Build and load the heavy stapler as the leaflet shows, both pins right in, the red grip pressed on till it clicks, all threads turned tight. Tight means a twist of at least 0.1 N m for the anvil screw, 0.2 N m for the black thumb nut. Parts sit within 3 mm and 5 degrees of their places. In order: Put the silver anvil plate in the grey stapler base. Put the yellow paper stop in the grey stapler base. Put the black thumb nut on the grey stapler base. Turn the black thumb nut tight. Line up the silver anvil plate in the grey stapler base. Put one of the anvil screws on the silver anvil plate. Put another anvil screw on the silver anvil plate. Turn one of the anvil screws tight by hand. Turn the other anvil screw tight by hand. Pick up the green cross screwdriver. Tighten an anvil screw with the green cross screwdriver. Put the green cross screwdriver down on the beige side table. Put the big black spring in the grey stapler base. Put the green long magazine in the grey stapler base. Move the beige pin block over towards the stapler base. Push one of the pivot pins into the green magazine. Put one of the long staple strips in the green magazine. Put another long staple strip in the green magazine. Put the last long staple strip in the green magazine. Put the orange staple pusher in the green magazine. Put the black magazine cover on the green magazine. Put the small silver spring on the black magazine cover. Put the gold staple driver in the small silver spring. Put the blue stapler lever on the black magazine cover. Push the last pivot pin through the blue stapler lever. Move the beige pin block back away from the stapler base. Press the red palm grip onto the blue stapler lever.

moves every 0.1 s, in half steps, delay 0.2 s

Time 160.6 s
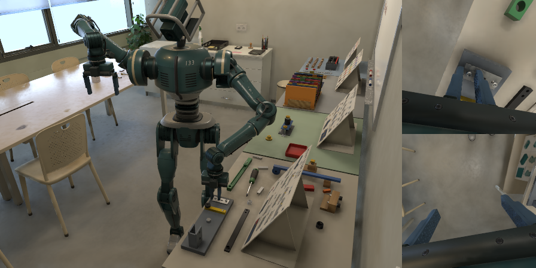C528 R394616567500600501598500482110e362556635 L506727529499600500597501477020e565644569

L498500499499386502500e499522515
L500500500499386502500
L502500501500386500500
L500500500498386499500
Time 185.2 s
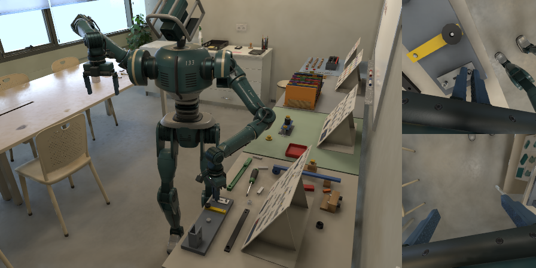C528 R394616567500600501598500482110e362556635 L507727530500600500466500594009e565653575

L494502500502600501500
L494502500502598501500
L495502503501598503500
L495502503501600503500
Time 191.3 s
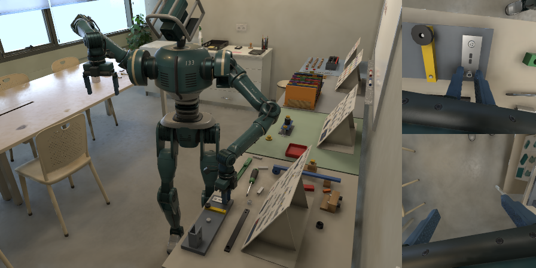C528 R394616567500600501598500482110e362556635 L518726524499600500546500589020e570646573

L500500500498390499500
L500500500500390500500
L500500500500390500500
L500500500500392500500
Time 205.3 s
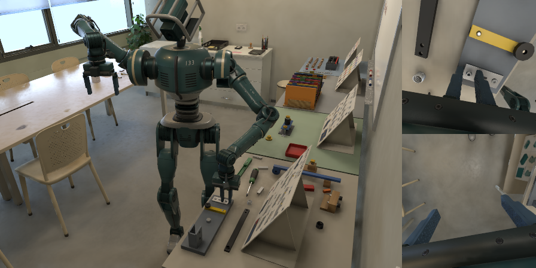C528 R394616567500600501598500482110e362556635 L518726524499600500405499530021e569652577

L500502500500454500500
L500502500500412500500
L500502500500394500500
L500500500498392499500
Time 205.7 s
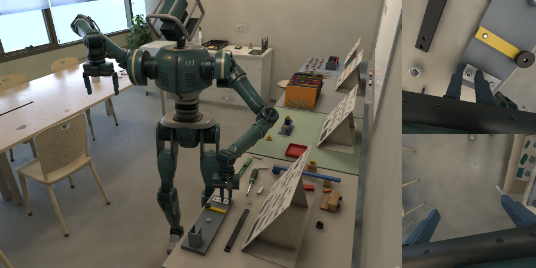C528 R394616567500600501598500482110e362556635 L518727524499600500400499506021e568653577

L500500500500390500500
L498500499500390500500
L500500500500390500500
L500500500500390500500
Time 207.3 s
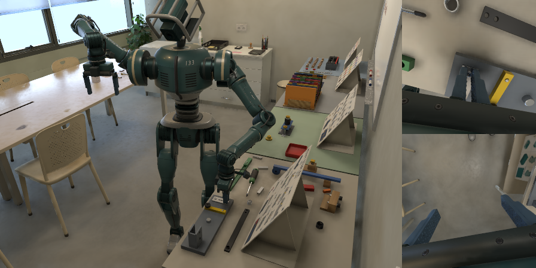C528 R394616567500600501598500482110e362556635 L518727524499600500457500410009e566659581

L501500498500610500500
L501500498500610500500
L501500498500608500500
L501500498500610500500
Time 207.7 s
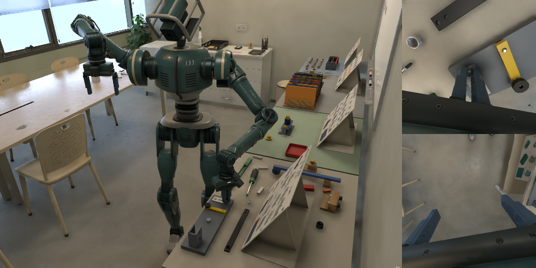C528 R394616567500600501598500482110e362556635 L518727524499600500404499472009e568655579

L501500498500610500500
L501500498500610500500
L500500500500610500500
L500500500500610500500
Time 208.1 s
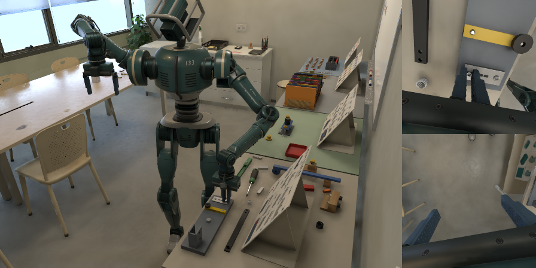C528 R394616567500600501598500482110e362556635 L518727524500600500415500552009e569651576

L500500500500610500500
L500500500500610500500
L500500500500610500500
L500500500500610500500
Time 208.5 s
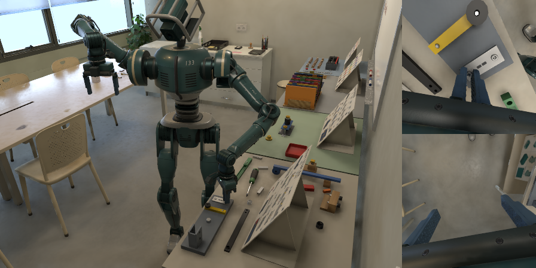C528 R394616567500600501598500482110e362556635 L518727524499600500481500598009e569648575

L500500500500610500500
L500500500501610498500
L500500500501608498500
L500500500500610500500
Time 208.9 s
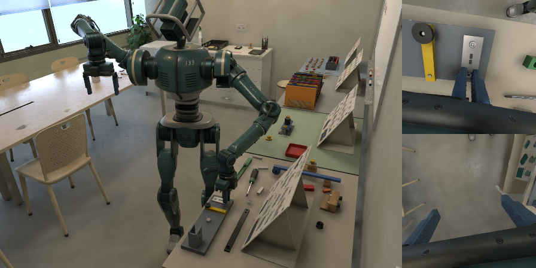C528 R394616567500600501598500482110e362556635 L518727524499600499560501580009e570645573

L502500501500610500500
L502500501500610500500
L502500501501610498500
L502500501501602498511
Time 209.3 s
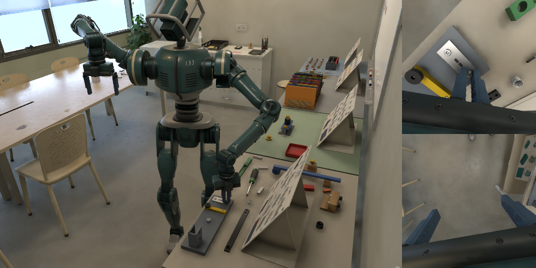C528 R394616567500600501598500482110e362556635 L518727524499600499600501509010e570643572

L500500500500564500500
L500500500500522500500
hold
L500500500500492500500
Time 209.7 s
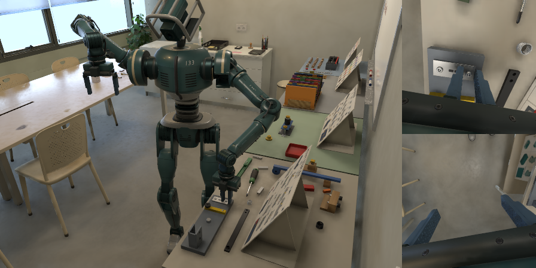C528 R394616567500600501598500482110e362556635 L518727524499600500588501452021e570641571

L498500499500454500500
L500500500500412500500
L500500500500394500500
L500500500500390500500
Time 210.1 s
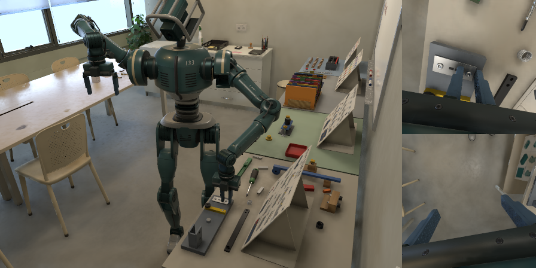C528 R394616567500600501598500482110e362556635 L518727524499600500596501473021e570641571

L500500500500390500500
L500502500500390500500
L498502499500390500500
L500500500500398500500
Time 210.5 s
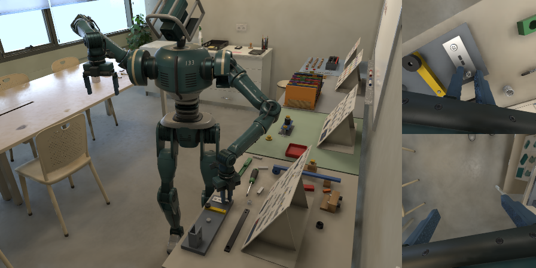C528 R394616567500600501598500482110e362556635 L518727524499600500584501554021e570644572

L500500500500438500500
L500502500500478500500
L500500500
hold
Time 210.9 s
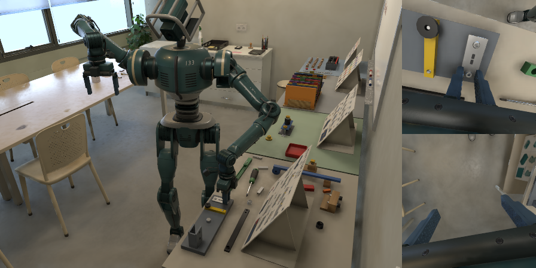C528 R394616567500600501598500482110e362556635 L518727524499600500540500592020e570646573

L500500500500494500500
L500500500500454500500
L501500498500412500500
L501500498500394500500
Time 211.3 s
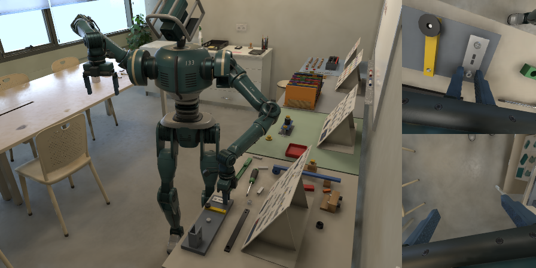C528 R394616567500600501598500482110e362556635 L518727524499600500538500593021e570646573

L500500500500392500500
L500500500498392499500
L500500500500390500500
L498500499500390500500
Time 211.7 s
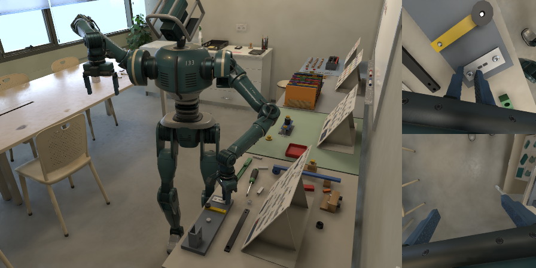C528 R394616567500600501598500482110e362556635 L518727524499600500456500590021e569648575

L500500500500390500500
L500500500500390500500
L498500499500392500500
L500500500500392500500
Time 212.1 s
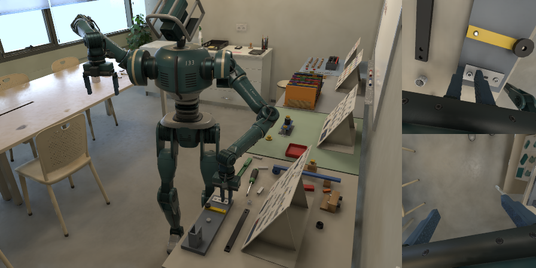C528 R394616567500600501598500482110e362556635 L518727524499600500404499527021e569652577

L500500500500390500500
L500500500500390500500
L500500500500390500500
L498500499500390500500
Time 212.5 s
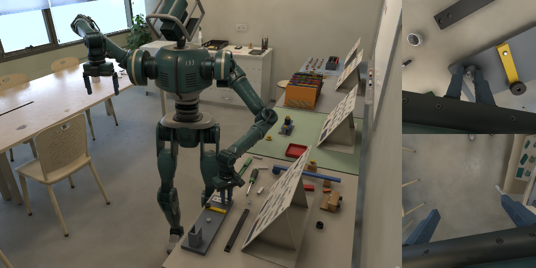C528 R394616567500600501598500482110e362556635 L518727524499600500415499447021e568655579

L498500499501392498500
L500500500501392498500
L500500500500398500479
L500500500498436499500
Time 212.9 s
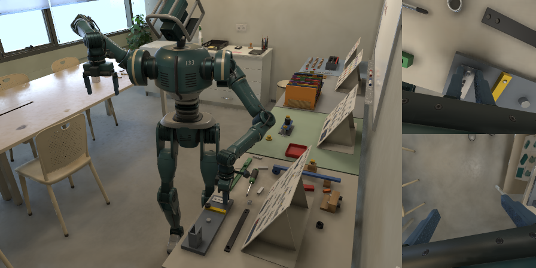C528 R394616567500600501598500482110e362556635 L518727524499600500482500402021e566659581

L500500500500478500500
hold
L501500498500508500500
L501500498498548499500
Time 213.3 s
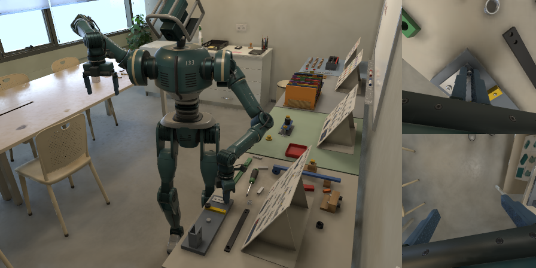C528 R394616567500600501598500482110e362556635 L518727524499600500521500402010e564662583

L501500498500588500500
L501500498500606500500
L501500498500610500500
L501500498500610500500
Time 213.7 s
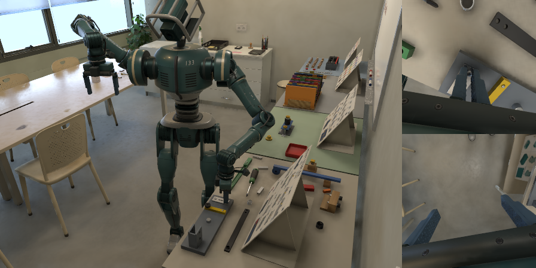C528 R394616567500600501598500482110e362556635 L518727524499600500477500403009e565660582

L501500498498610499500
L501500498498610499500
L501500498500612500500
L501500498500612500500
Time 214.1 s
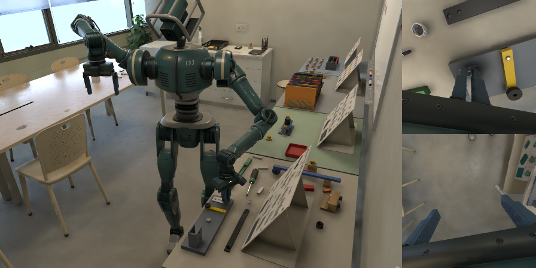C528 R394616567500600501598500482110e362556635 L518727524500600500413500452009e567656579

L501500498500610500500
L501500498500610500500
L501500498500610500500
L499500497500610500500
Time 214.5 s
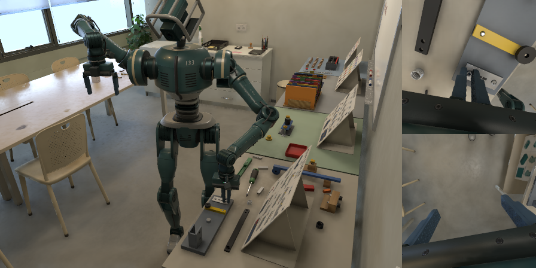C528 R394616567500600501598500482110e362556635 L518727524500600500406500533009e569652577

L499500497500610500500
L499500497500610500500
L499500497500610500500
L500500500500610500500
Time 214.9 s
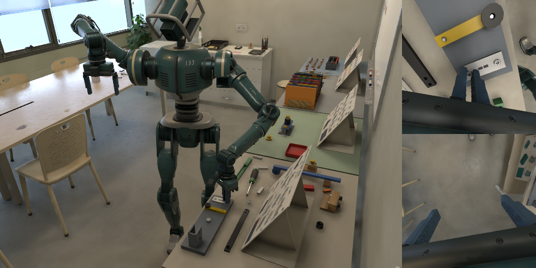C528 R394616567500600501598500482110e362556634 L518727524500600500461500592009e569649575

L500500500502608501500
L500500500502608501500
L500500500500610500500
L500500500500610500500
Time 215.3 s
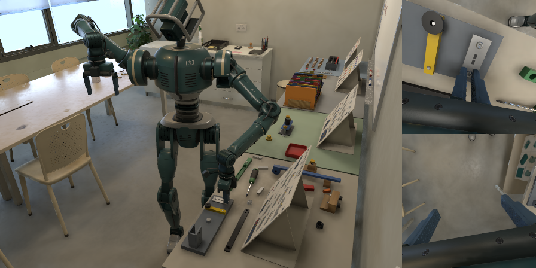C528 R394616567500600501598500482110e362556635 L518727524500600500542500591009e570646573

L500500500500610500500
L500500500500610500500
L500500500500610500500
L502500501501610498500
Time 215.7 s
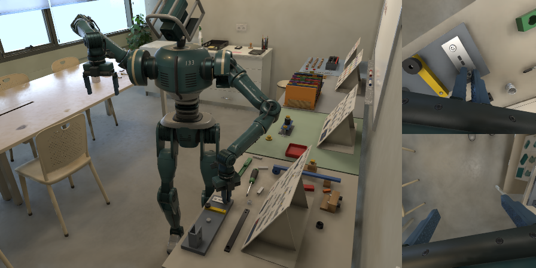C528 R394616567500600501598500482110e362556635 L518727524499600499596501529009e570643572

L502500501501602498512
L502500501501562498500
L500500500500522500500
hold
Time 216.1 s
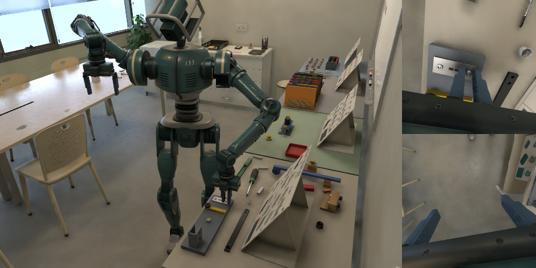C528 R394616567500600501598500482110e362556635 L518727524499600499589500455019e570641570

L500500500
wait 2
L500500500500454500500
L499500502500406500500
L499500502500390500500
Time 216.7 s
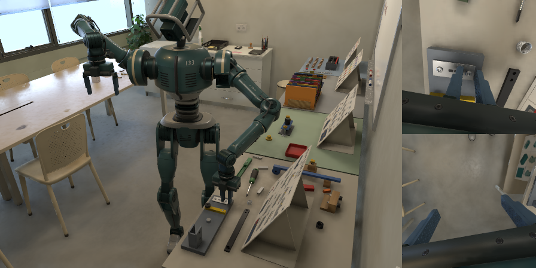C528 R394616567500600501598500482110e362556635 L518727524499600499587500451021e570641570

L500500500500392500500
L500500500500392500500
L500500500500390500500
L498500499500390500500
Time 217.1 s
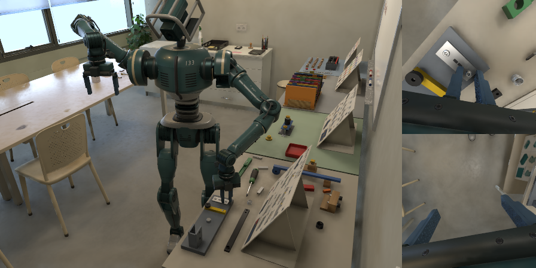C528 R394616567500600501598500482110e362556635 L518727524500600500597501525021e570643572

L498502499500390500500
L500500500498390499500
L502500501500390500500
L500500500500392500500
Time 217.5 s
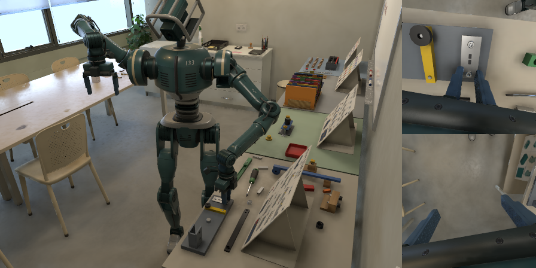C528 R394616567500600501598500482110e362556635 L518727524500600500555500583021e569646573

L498500499498392499500
L500500500498390499500
L500500500500390500500
L500500500499390502500
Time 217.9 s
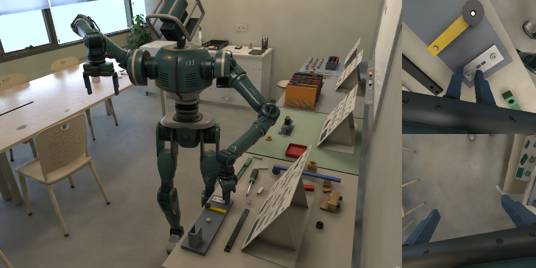C528 R394616567500600501598500482110e362556635 L518727524500600500476500597021e569648575

L500500500500390500500
L500500500500392500500
L498500499500392500500
L500500500498390499500
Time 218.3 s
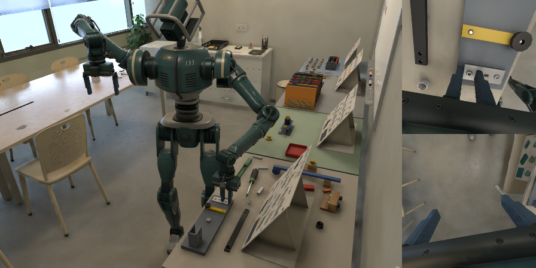C528 R394616567500600501598500482110e362556635 L518727524499600500407499537021e569652577

L500500500498390499500
L500500500500390500500
L498500499500390500500
L498500499500392500500
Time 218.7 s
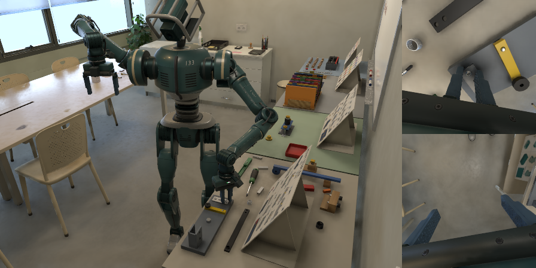C528 R394616567500600501598500482110e362556635 L518727524499600499410499456021e568655579

L500500500500392500500
L500500500500390500500
L500500500500398500479
L500500500500438500500
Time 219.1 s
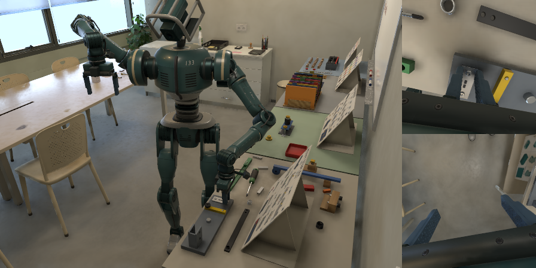C528 R394616567500600501598500482110e362556635 L518727524499600500472499404021e566659581

L500500500500478500500
hold
L500500500500508500500
L500500500500548500500
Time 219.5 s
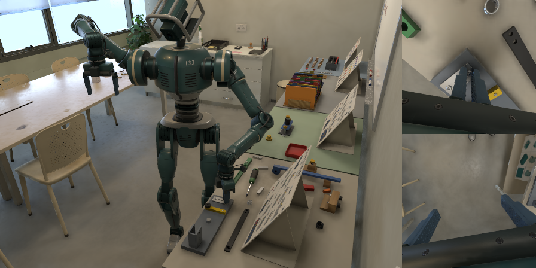C528 R394616567500600501598500482110e362556635 L518727524499600500521500402010e564662583

L500500500500588500500
L500500500500606500500
L500500500500608500500
L501500498500610500500
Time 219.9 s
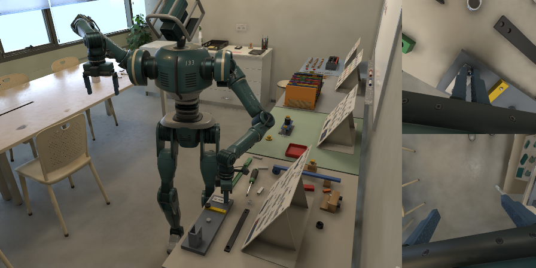C528 R394616567500600501598500482110e362556635 L518727524499600500487500401009e566660582

L501500498500610500500
L501500498500608500500
L501500498500610500500
L501500498500610500500
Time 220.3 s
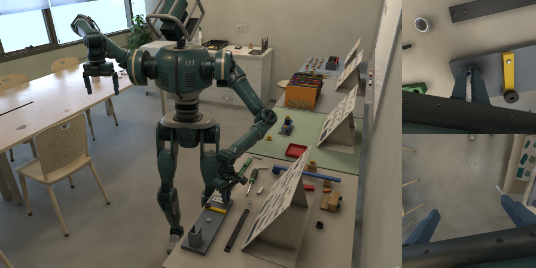C528 R394616567500600501598500482110e362556635 L518727524499600500418499443009e567656579

L501500498500608500500
L501500498500608500500
L501500498500610500500
L499500497500610500500
